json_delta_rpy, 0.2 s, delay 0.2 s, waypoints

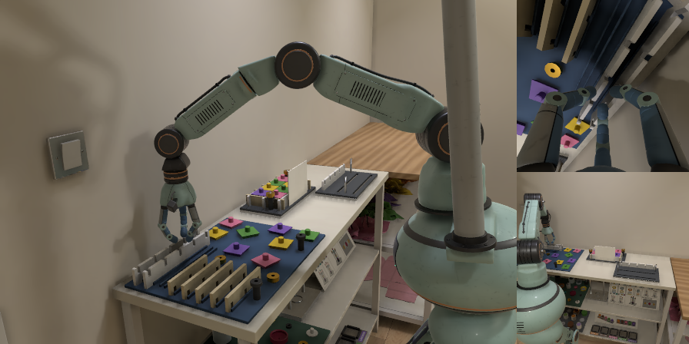R 569 252 79, 0 -1 -100, 100 0 0, 24, tips 0 -20 146, 18 10 146, -17 10 146. Base. Camera -109 1051 537, 47 -84 -28, -88 -48 -4

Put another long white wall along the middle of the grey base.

{"arm": {"position": {"x": 0.1, "y": -0.2, "z": -3.0}, "rotation": {"roll": 0.1, "pitch": -0.1, "yaw": -0.1}, "thumb": {"thumb_x": 0.0, "thumb_y": -0.2, "thumb_z": 0.3}, "index": {"index_x": 0.1, "index_y": 0.0, "index_z": 0.0}, "middle": {"middle_x": -0.1, "middle_y": 0.0, "middle_z": 0.0}}, "base": {"forward": 0.1, "left": 0.3, "turn_left": 0.0}}
